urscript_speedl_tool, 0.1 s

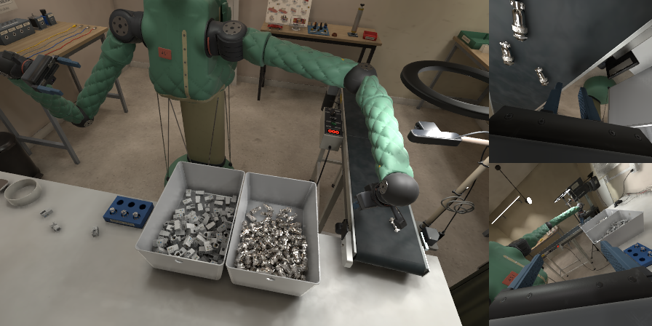R -574 431 817, 97 7 -21, -23 39 -89, 110. L 429 687 522, 1 90 43, -98 10 -19, 32. Base. Camera 822, 3 70 71, 100 -5 0

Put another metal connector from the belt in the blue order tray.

speedl(in_tool([0.000, 0.000, 0.000, 0.00, 0.00, 0.00]), a=5) # right
rq_move(0) # right
speedl(in_tool([0.144, -0.198, -0.077, -0.13, -0.16, 0.23]), a=5) # left
rq_move(181) # left
set_base([0.000, 0.000, 0.00])
